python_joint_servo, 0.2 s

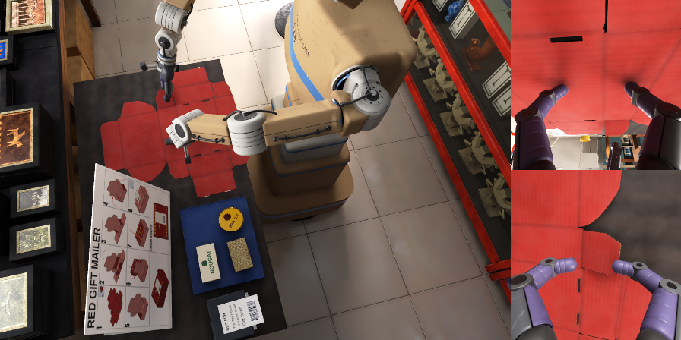R joints 93 11 -117 67 -49 3 -122, 535 -129 47, 25 18 -95, 6 -98 -17, 42, tips 0 -31 130, 0 27 130. L joints 91 3 -130 57 -30 29 -19, 490 57 19, -1 -41 -91, 100 1 -1, 76, tips 0 47 146, 0 -46 147. Torso joints 410. Base. Camera 441 700 1191, -13 -38 -92, -97 23 4
right.servo_j([1.632, 0.198, -2.033, 1.177, -0.855, 0.051, -2.126])
right.gripper.move(0.042)
right.move_thumb(0.000, -0.031, 0.130)
right.move_index(0.000, 0.027, 0.130)
left.servo_j([1.593, 0.060, -2.269, 1.001, -0.520, 0.510, -0.328])
left.gripper.move(0.076)
left.move_thumb(0.000, 0.047, 0.146)
left.move_index(0.000, -0.046, 0.147)
torso.move(0.410)
base.move(0.000, 0.000, 0.000)

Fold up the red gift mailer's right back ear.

right.servo_j([1.584, 0.220, -2.058, 1.145, -0.804, 0.047, -2.171])
right.gripper.move(0.043)
right.move_thumb(0.000, -0.032, 0.130)
right.move_index(0.000, 0.030, 0.130)
left.servo_j([1.577, 0.057, -2.272, 0.997, -0.514, 0.488, -0.326])
left.gripper.move(0.077)
left.move_thumb(0.000, 0.050, 0.146)
left.move_index(0.000, -0.043, 0.148)
